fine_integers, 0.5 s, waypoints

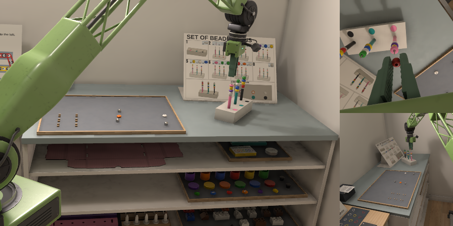R 948 -322 172, -1 0 -100, -100 -2 1, 14. Base. Camera -543 -702 579, 86 36 -35, 41 -91 8
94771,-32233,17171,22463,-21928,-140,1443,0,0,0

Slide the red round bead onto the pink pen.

95112,-32510,16749,22474,-21929,-54,1260,1,2,2
